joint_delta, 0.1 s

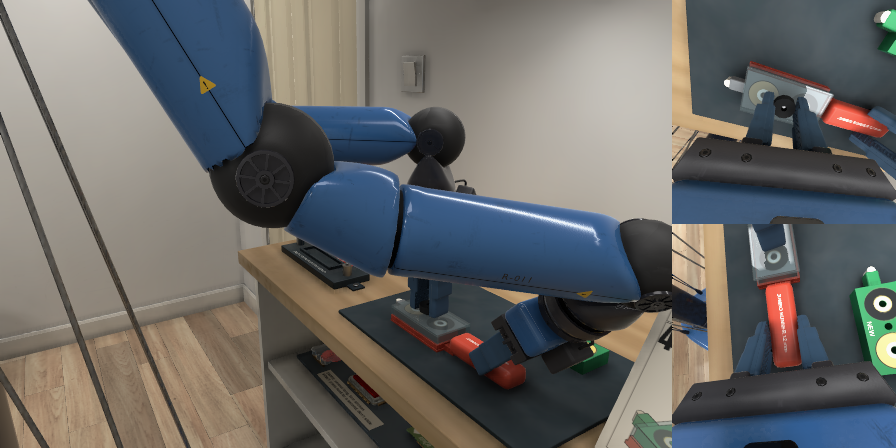R joints 22 20 60 37 -102 61, 493 -245 32, -9 67 -74, 99 12 -1, 33. L joints -40 28 61 0 -89 -125, 479 -122 49, 0 0 -100, 25 -97 0, 25. Torso joints 810. Base. Camera 123 -668 364, 36 88 -30, 92 -38 -2

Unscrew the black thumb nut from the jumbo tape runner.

R500500499500501499467 L500501500500499510475
